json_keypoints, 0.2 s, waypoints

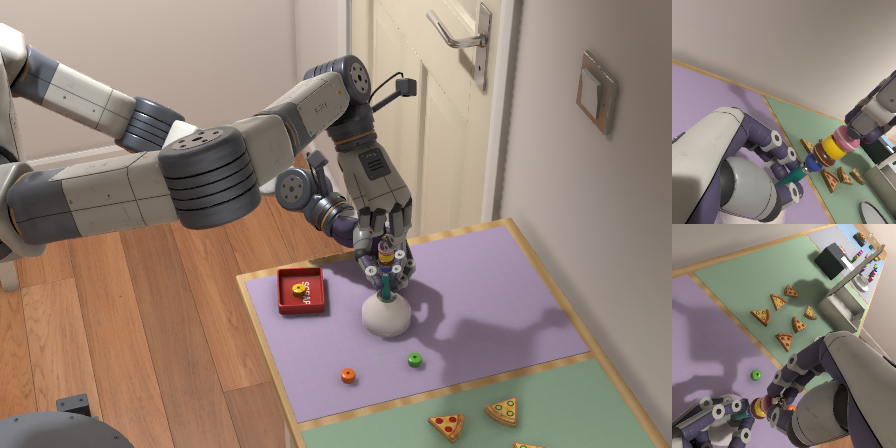R 597 -267 967, 0 0 -100, 24 -97 0, 6, tips 14 36 124, 24 56 126, 6 57 125, -10 43 56, -22 42 51. L 602 -263 876, -20 -96 -21, -98 20 -1, 6, tips 16 -35 125, 25 -55 126, 7 -57 125, -10 -43 56, -22 -42 51. Camera 179 -1392 1973, 23 74 -63, 95 -30 -1
{"right": {"points": [597.4, -267.2, 1087.4, 594.2, -254.5, 967.4, 600.5, -280.0, 967.4], "thumb": [14.5, 35.5, 123.8], "index": [23.7, 56.2, 125.8], "middle": [5.6, 57.3, 125.3], "ring": [-10.4, 42.7, 56.0], "little": [-22.1, 42.3, 50.8]}, "left": {"points": [625.4, -147.8, 901.1, 589.0, -260.1, 876.1, 614.8, -265.4, 876.3], "thumb": [15.8, -34.6, 124.7], "index": [24.7, -55.3, 126.1], "middle": [6.8, -56.6, 125.3], "ring": [-10.4, -43.1, 55.7], "little": [-21.9, -41.6, 50.9]}}

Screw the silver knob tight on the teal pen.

{"right": {"points": [597.4, -267.2, 1087.4, 594.8, -257.5, 967.4, 600.1, -276.8, 967.4], "thumb": [15.5, 37.5, 123.8], "index": [23.7, 55.2, 125.8], "middle": [5.6, 56.3, 125.3], "ring": [-10.6, 42.9, 55.8], "little": [-21.7, 42.2, 50.6]}, "left": {"points": [625.7, -147.7, 900.7, 592.4, -260.7, 875.8, 612.0, -264.7, 875.9], "thumb": [17.8, -52.8, 118.6], "index": [21.5, -43.8, 121.3], "middle": [6.2, -50.6, 122.8], "ring": [-10.6, -43.4, 55.5], "little": [-21.5, -41.6, 50.9]}}
